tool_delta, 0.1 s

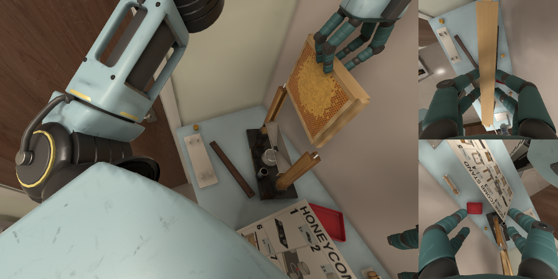R 264 229 -22, 0 100 0, -97 0 25, 68, tips 18 -42 131, 19 42 131, -19 42 131, -19 -43 131. L 257 198 321, -1 100 -1, 100 1 4, 19, tips 19 16 130, 19 -19 131, -19 -19 131, -19 16 130. Base. Camera 1519, 0 84 55, 100 0 0

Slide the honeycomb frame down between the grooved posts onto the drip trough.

R501500500500500500501t500500501i500499500m500501500r500500500 L500499512500500500485t500470483i500544469m500544469r500459470 B500500500
